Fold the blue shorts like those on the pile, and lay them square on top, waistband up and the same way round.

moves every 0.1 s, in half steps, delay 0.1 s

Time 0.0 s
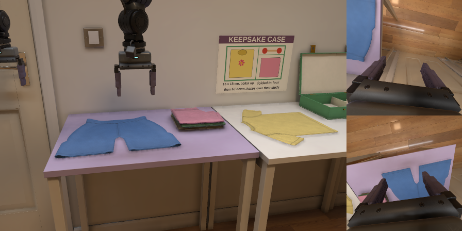C520 R472555463500600500402500480094e516450416 L353557495500600500402500480094e327522412

hold
B502500497
B506500491
B512499482
B518499472
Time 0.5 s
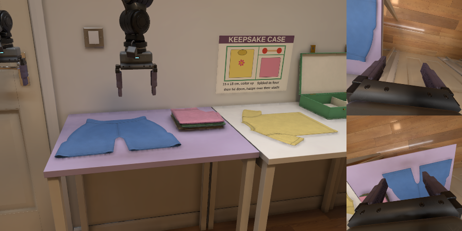C520 R474556463500600500402500482094e516450416 L355557497500600500402500482094e327522413

B524498463
B529498456
B534497449
B539497441
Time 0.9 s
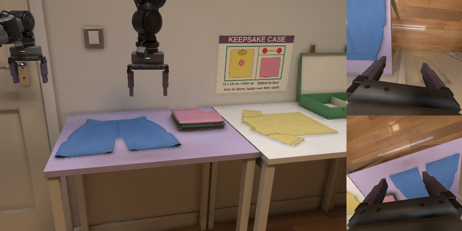C520 R484555462500600500400500494094e520450410 L370557511500600500400500494094e332522429

B542496435
B545495430
B548495426
B550495423
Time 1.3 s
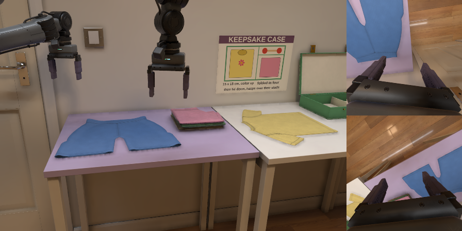C520 R500556457500600500401500514094e525450400 L399557528500600500401500514094e344522455

B551495421
B552494421
B552494421
B551494421
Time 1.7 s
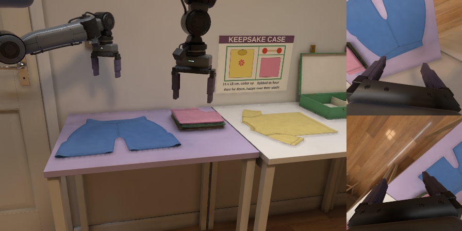C520 R518556448500600500407500538094e529450386 L437557541500600500407500538094e366522483

B549495423
B547495427
B545496432
B542496437
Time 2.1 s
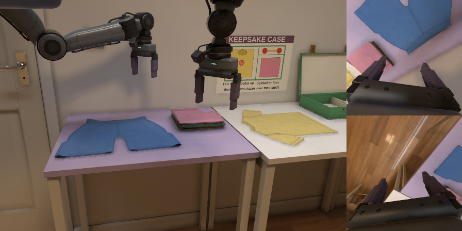C520 R533555435500600500419500558094e528450373 L476557545500600500419500558094e393522505

B537497443
B532497450
B527498458
B522499466
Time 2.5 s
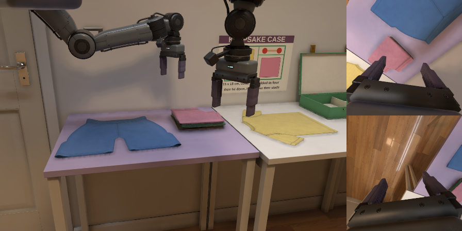C520 R541555424500600500430500571094e526450362 L503557542500600500430500571094e417522517

B517499474
B511499483
hold
hold
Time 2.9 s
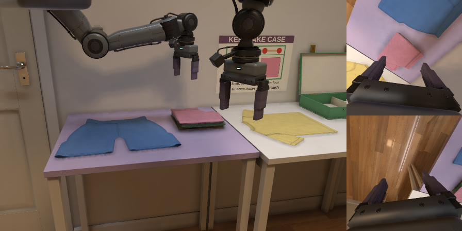C520 R545555419500600500435500576094e525450358 L515557539500600500435500576094e429522521

hold
hold
hold
hold
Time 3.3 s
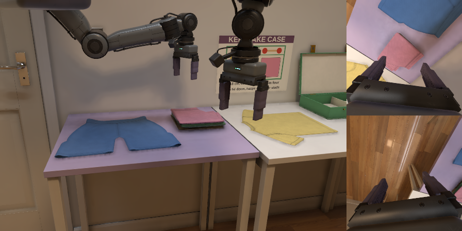C520 R544555419500600500435500576094e525450358 L514557539500600500435500576094e429522521

R500496500 L500496500
R500486500e500486500 L500486500e500486500
R500470500e502468500 L500470500e500468500
R502458500e500458500 L502458500e500458500
R500458500e500458500 L500458500e500458500
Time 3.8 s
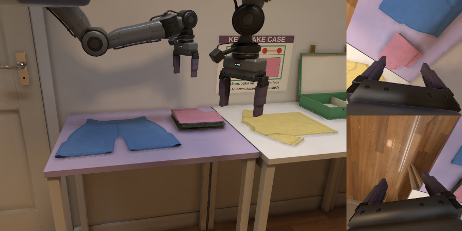C520 R544552419500600500435500576094e525447358 L514553539500600500435500576094e429519521

R498466500e502460502 L498466500e498464500
R500482500e502476502 L500482500e498478500
Re500494500
hold
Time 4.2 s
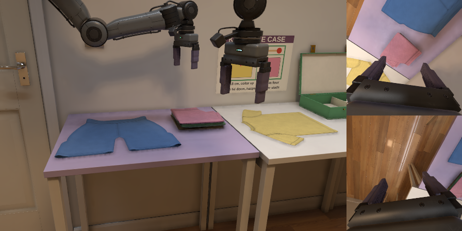C520 R544545419500600500435500576094e525439358 L514546539500600500435500576094e429511521

hold
hold
hold
E511502
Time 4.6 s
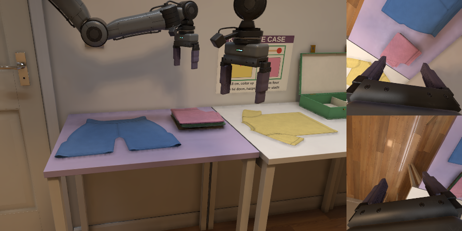C520 R544545419500600500435500576094e525440358 L514546539500600500435500576094e429511521

E536506
E569512
E601517
E624521
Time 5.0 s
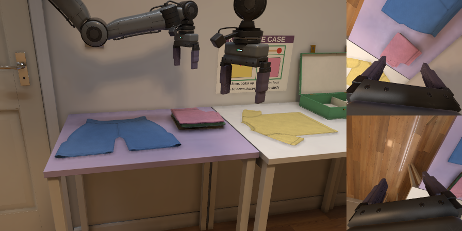C520 R544545419500600500435500576094e525440358 L514546539500600500435500576094e429511521

E633523
E628522
E608519
E576513
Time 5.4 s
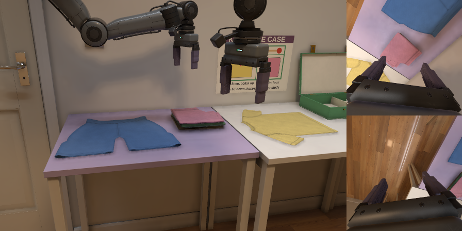C520 R544545419500600500435500576094e525440358 L514546539500600500435500576094e429511521

hold
hold
hold
hold
